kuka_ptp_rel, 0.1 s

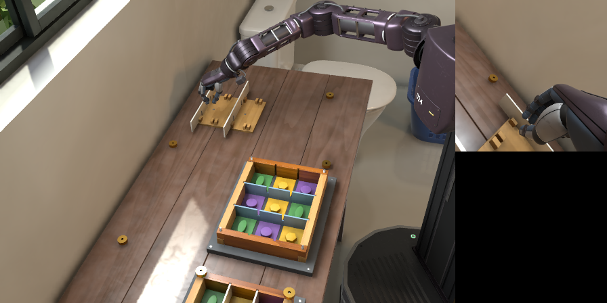R joints 76 59 -85 77 52 -47 50, 623 -380 95, 13 -3 -99, 95 -28 13, 8, tips 13 29 105, 20 50 105, 5 50 105, -8 34 55, -18 33 50. Torso joints 652. Base. Camera 766 947 1076, -10 -74 -67, -98 20 -7

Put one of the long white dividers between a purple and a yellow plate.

PTP_REL {A1 0.07, A2 -1.08, A3 -0.09, A4 -4.88, A5 0.36, A6 0.02, A7 0.19}
GRIP(8.0)
